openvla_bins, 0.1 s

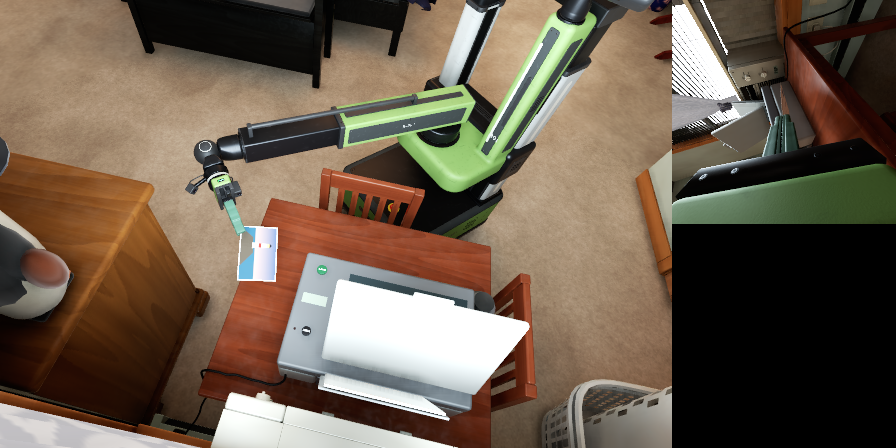R -260 16 1070, 43 86 -26, -17 36 92, 0. Camera 1053, 8 -53 -85

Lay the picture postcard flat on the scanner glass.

129 124 122 128 128 128 0
